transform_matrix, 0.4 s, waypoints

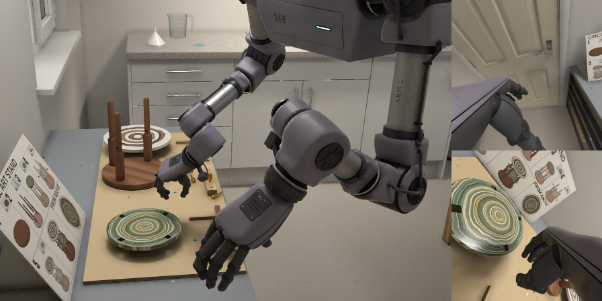R 137 -393 900, -28 -27 -92, 76 -64 -4, 31, tips 15 24 124, 23 70 125, 5 69 125, -11 40 66, -27 38 59. L 420 223 1147, -13 -25 -96, -99 13 10, 96, tips 15 12 123, 26 -105 124, 5 -106 125, -16 -106 122, -40 -102 103. Base. Camera 880 775 1629, -57 -72 -39, -79 61 3
right matrix: 0.583 0.764 -0.276 0.137 0.714 -0.644 -0.274 -0.393 -0.387 -0.038 -0.921 0.900; gripper: 0.031; thumb: 0.015 0.024 0.124; index: 0.023 0.070 0.125; middle: 0.005 0.069 0.125; ring: -0.011 0.040 0.066; little: -0.027 0.038 0.059
left matrix: -0.097 -0.987 -0.128 0.420 -0.960 0.127 -0.251 0.223 0.264 0.099 -0.960 1.147; gripper: 0.096; thumb: 0.015 0.012 0.123; index: 0.026 -0.105 0.124; middle: 0.005 -0.106 0.125; ring: -0.016 -0.106 0.122; little: -0.040 -0.102 0.103
base: 0.000 0.000 0.000

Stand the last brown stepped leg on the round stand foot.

right matrix: 0.538 0.843 0.012 0.097 0.842 -0.538 0.047 -0.288 0.046 -0.015 -0.999 0.889; gripper: 0.030; index: 0.022 0.070 0.125; ring: -0.012 0.040 0.066
left matrix: -0.097 -0.987 -0.127 0.421 -0.960 0.127 -0.251 0.223 0.264 0.098 -0.960 1.147
